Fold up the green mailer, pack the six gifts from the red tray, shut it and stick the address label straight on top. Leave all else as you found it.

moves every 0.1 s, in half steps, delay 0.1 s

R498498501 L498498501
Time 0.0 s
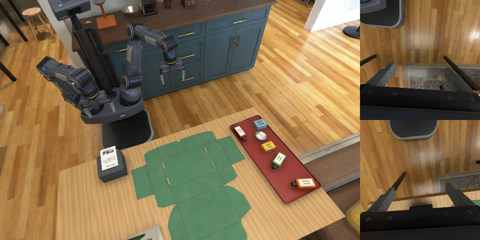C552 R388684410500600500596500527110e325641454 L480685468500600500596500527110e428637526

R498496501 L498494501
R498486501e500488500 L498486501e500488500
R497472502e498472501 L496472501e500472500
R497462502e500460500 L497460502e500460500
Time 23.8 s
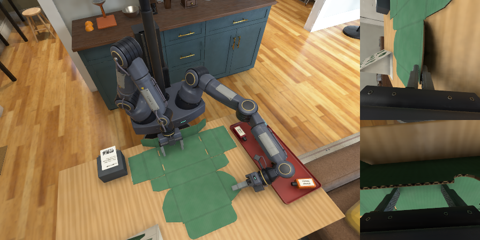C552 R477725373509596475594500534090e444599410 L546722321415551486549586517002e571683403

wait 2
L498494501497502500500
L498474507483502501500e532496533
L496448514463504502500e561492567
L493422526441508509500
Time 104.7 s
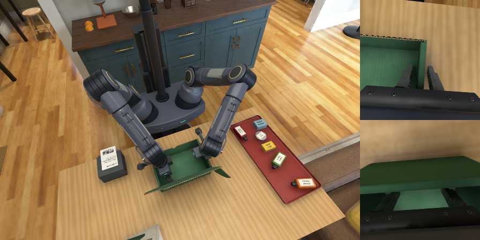C552 R472726346516598506465500594090e423611378 L513722370486590540594500534031e556634406

L500488503
L500488500
L500492500
hold
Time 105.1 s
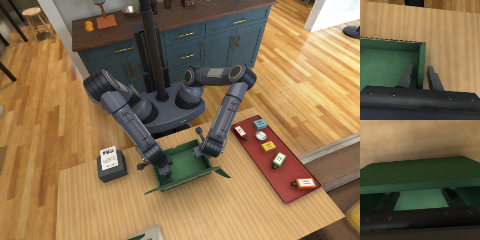C552 R472726346516598506465500594090e424610378 L513720370485589543594500534031e556634406

hold
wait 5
R498496504 L502480499493500498500e504490512
R498470504 L502458496486500496500
R500432503 L501434494482500494500
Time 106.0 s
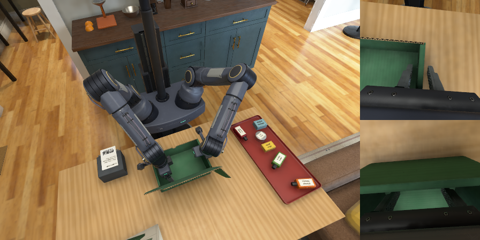C552 R472725346516598507465499594090e423610379 L513718370485590541594500534031e557633408

R500406503 L505422493478498492525
R498398501 L529424492478490489500
R490404497501506502460 L558442492483480488500
R463414492501524504460 L592464490488466489500
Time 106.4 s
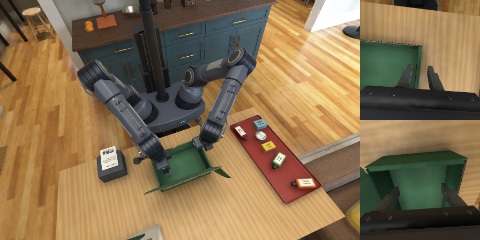C552 R472708346516598508465498594090e418605387 L516703368490596527593499536032e556621418

R426428487502544509460 L617486493493454488500e529486546
R398440484502560512460 L632500495494448487500e530496538
R383446481501572514465 L640504493493446485500e525500531
R374446480502578516500 L643506493493444485500e523504525
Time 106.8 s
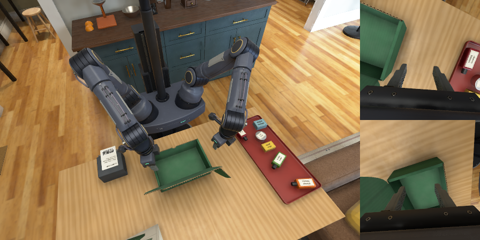C552 R458692343512599505494496600056e409599398 L539699366492598518577495563056e561617428

R375448482502576516500 L636508494494448487500e520508515
R378450482501574514500 L635508492493448485500e521512507
R385452484501568514500 L637506493493448485500
R427470492502542509500 L639506494493448485500
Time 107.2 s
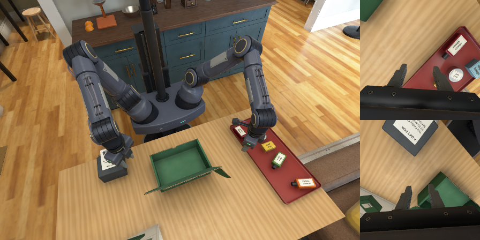C552 R432680339504600501549497587035e401598407 L569700364497599511545492589056e565618433

R475490497501514504500 L636508494493448485500
R497500500 L636506494493448485500
L639506494493446485500
R501500502500500500500 L636506494493448485500
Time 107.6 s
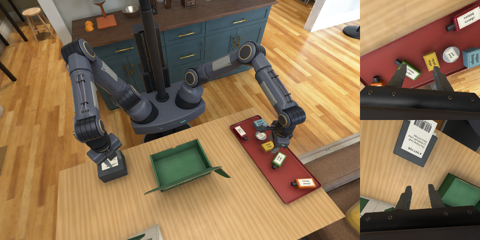C552 R422676337500600502565499576035e400597409 L599701363504600506507493600056e570624430

L630506493494450487500e527572460
R498500501 L610504494496458488500
L579504496497468490500
L542500498
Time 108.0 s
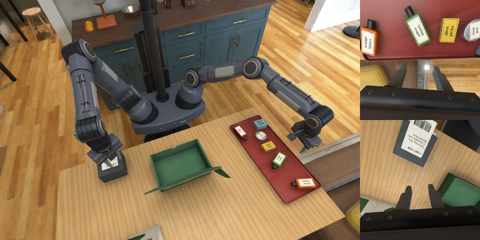C552 R423677337499600502565499576035e400598409 L627703362510599505470498595056e575638423

L513500500498494497500
hold
hold
hold
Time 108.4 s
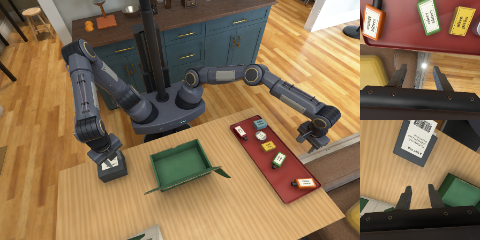C552 R422677337500600502565499576035e400598409 L632703362513599505462500593056e576642420

hold
L497498500
L494496499
hold
L498498501
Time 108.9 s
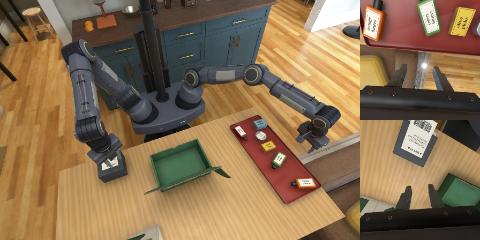C552 R422677337499600502565499576035e400598409 L632703361513599505463500593056e576641420

hold
hold
B499503496
B497513484
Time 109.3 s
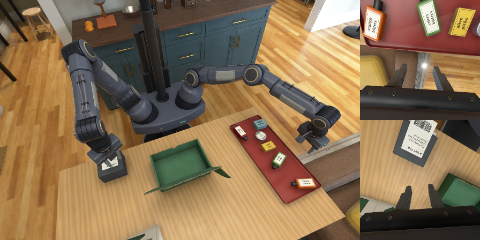C552 R422677337499600502565499576035e400598409 L632703361513599505463500593056e576641420

B495528467
B494541452
B492550441
B492556434
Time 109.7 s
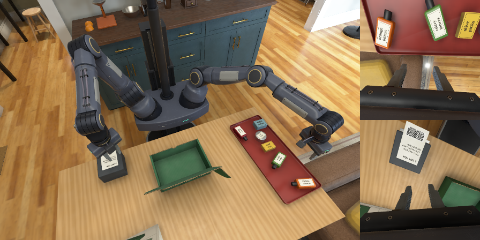C552 R420677347500600502571499570035e405598420 L631702352514599504471500596056e581641415

B492557432
B492553436
B493544447
B494534459
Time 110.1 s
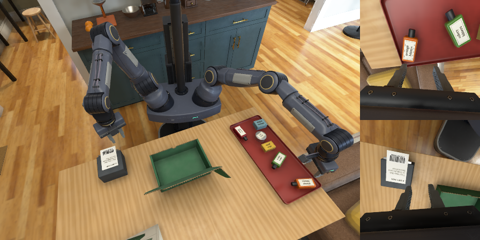C552 R421676365500600502582499557035e419598442 L629703334514599501488500599056e591642404

B496519477
hold
hold
hold
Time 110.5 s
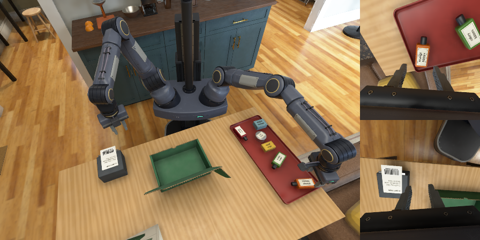C552 R422677376500600502587499549035e426598450 L626703324514599500498500600056e594642398

hold
hold
hold
hold
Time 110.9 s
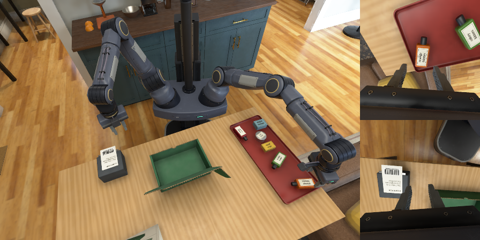C552 R421677376500600502587499549035e426598450 L626703324514599500498500600056e594642399

L501516504
L502538506500498500500
L503556508
L504564505500496500500
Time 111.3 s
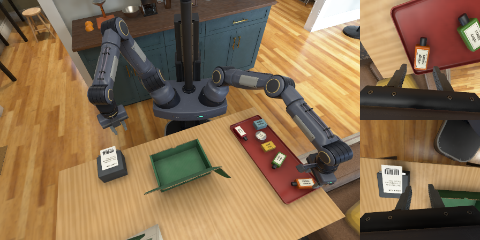C552 R421677376500600502587499549035e426598450 L626708324514599500497500600056e595642399

L504564505
L500556503500500500477
L498532501
L498512501
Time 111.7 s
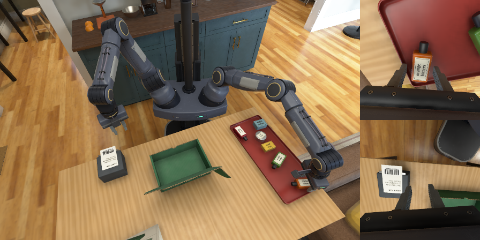C552 R421677376500600502587499549035e426598450 L627721325514599501496500600056e597646398

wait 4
L500498503500500500493
L500498503500500500504
hold
hold
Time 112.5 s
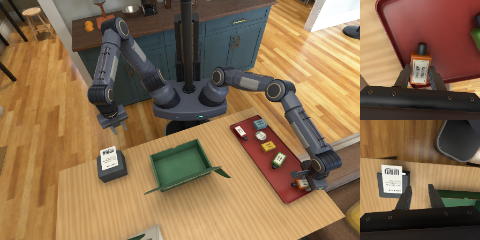C552 R421677376500600502587499549035e426598450 L627722325514599501496500600039e597647398

hold
hold
L500498503
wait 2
L500476503
L498452504
L483434508497504500500
L463432514500510500500
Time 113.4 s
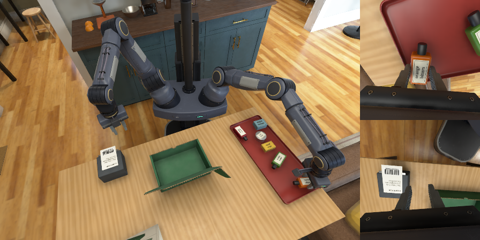C552 R421677376500600502587499549035e426598450 L627716325514599501496500600039e596645398

L429450526500518500500
L397470538500526500500e489424547
L381482546500532500500
L379484548501534502500
